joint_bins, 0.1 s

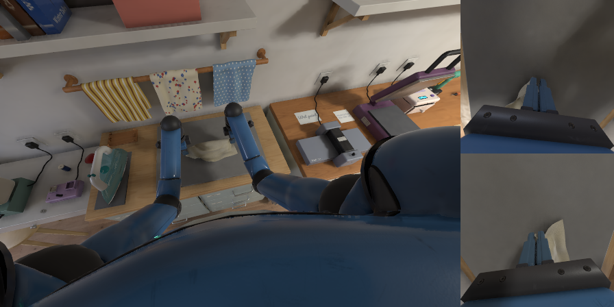R joints -10 21 90 0 -111 -83, 548 -134 917, 1 1 -100, -100 -5 -1, 7. L joints -11 19 92 0 -112 -76, 536 126 917, 0 0 -100, 100 6 0, 6. Torso joints 721. Base. Camera 94 -15 1629, 46 -11 -88, -23 -97 0

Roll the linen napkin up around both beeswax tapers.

128 129 129 127 128 128 13 128 128 130 128 129 128 12 128 128 128 128
